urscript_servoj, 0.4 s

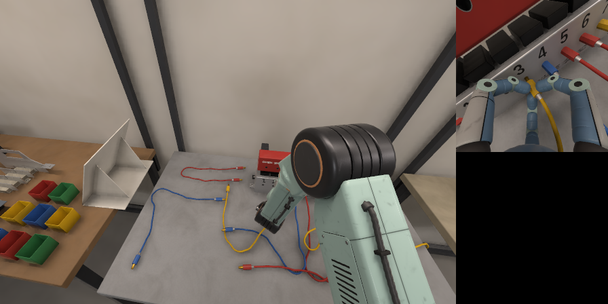R joints -20 42 122 -133 54 -49, 567 58 920, 81 -32 -50, -59 -44 -68, 12, tips 0 -12 130, 13 8 131, -13 8 131. Torso joints 305. Base. Camera 53 222 1565, 75 11 -66, 14 -99 0
servoj([-0.3405, 0.7370, 2.1237, -2.3296, 0.9398, -0.8626])
rq_move(233)
set_thumb([0.000, -0.012, 0.130])
set_index([0.013, 0.008, 0.131])
set_middle([-0.013, 0.008, 0.131])
set_torso([0.305])
set_base([0.000, 0.000, 0.0000])

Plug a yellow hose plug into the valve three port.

servoj([-0.3054, 0.7925, 2.1700, -2.5475, 1.1226, -0.7085])
rq_move(255)
set_thumb([0.000, -0.006, 0.128])
set_index([-0.009, -0.001, 0.112])
set_middle([0.009, 0.000, 0.112])
set_base([0.000, 0.000, -0.0002])
